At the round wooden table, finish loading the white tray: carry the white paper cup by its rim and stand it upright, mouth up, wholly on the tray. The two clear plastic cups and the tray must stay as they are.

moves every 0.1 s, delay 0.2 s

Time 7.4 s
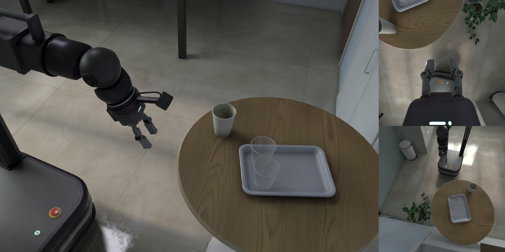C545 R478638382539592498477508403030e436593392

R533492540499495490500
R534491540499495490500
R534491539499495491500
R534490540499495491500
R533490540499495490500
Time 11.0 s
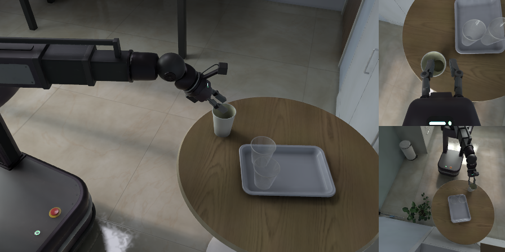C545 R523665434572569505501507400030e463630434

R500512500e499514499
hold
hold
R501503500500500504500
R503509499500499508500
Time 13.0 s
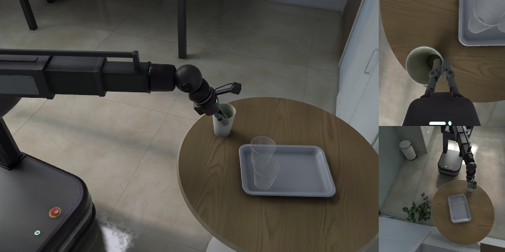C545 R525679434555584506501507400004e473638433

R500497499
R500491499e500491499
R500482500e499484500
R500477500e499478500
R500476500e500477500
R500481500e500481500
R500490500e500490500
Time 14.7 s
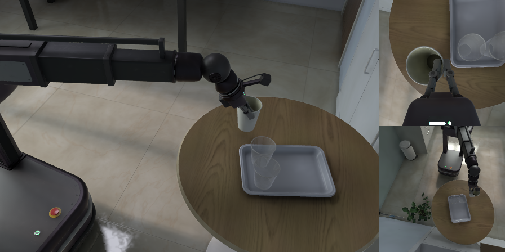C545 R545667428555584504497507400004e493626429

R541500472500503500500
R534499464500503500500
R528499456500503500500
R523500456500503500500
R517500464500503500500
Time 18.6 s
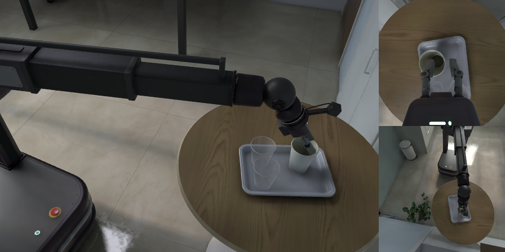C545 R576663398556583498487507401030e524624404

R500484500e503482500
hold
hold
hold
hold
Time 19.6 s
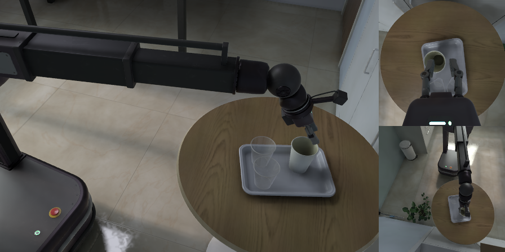C545 R576656398554584498487507401030e525615404

hold
hold
hold
hold
hold
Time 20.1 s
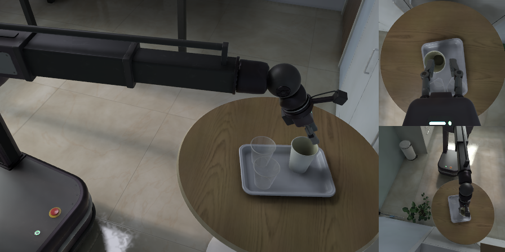C545 R576656398554584498487507401030e525615404

done
